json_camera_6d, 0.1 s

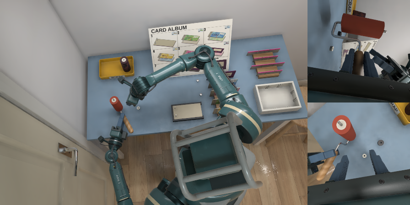R -113 -20 1273, -29 25 92, 30 -90 33, 50. L -156 72 1308, 22 -90 37, -8 -40 -91, 21. Base. Camera 2119, -7 -37 -93
{"right": {"position": [-0.113, -0.020, 1.273], "rotation": [-0.910, -0.371, -0.185, 0.297, -0.895, 0.332], "gripper": 0.050}, "left": {"position": [-0.156, 0.072, 1.308], "rotation": [-0.971, -0.175, 0.160, -0.080, -0.396, -0.915], "gripper": 0.021}, "base": [0.000, 0.000, 0.000]}

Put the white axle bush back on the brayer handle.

{"right": {"position": [-0.090, -0.007, 1.309], "rotation": [-0.920, -0.362, -0.151, 0.297, -0.894, 0.335], "gripper": 0.050}, "left": {"position": [-0.156, 0.071, 1.307], "rotation": [-0.972, -0.175, 0.158, -0.079, -0.392, -0.917], "gripper": 0.000}, "base": [0.000, 0.000, 0.000]}
